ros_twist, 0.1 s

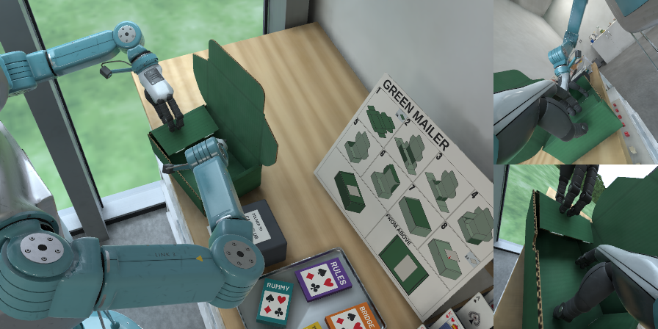R 506 -10 836, 2 1 -100, 73 68 2, 94, tips 16 -5 123, 21 103 125, 4 104 125. L 484 139 896, 0 -38 -93, 2 93 -38, 25, tips 15 -27 124, 21 -65 125, 4 -69 125. Base. Camera 70 -698 1908, 38 49 -79, 79 -62 -1

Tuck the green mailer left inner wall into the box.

right_twist: {linear: {x: 0.000, y: 0.000, z: 0.000}, angular: {x: 0.00, y: 0.00, z: 0.00}}
right_gripper: {position: 0.094}
right_thumb: {thumb_x: 0.000, thumb_y: 0.000, thumb_z: 0.000}
right_index: {index_x: 0.000, index_y: 0.000, index_z: 0.000}
right_middle: {middle_x: 0.000, middle_y: 0.000, middle_z: 0.000}
left_twist: {linear: {x: 0.002, y: 0.000, z: -0.091}, angular: {x: 0.79, y: -0.04, z: -0.12}}
left_gripper: {position: 0.027}
left_thumb: {thumb_x: 0.004, thumb_y: 0.012, thumb_z: 0.003}
left_index: {index_x: 0.000, index_y: -0.014, index_z: 0.005}
left_middle: {middle_x: 0.000, middle_y: 0.000, middle_z: 0.000}
cmd_vel: {linear: {x: 0.000, y: 0.000}, angular: {z: 0.00}}
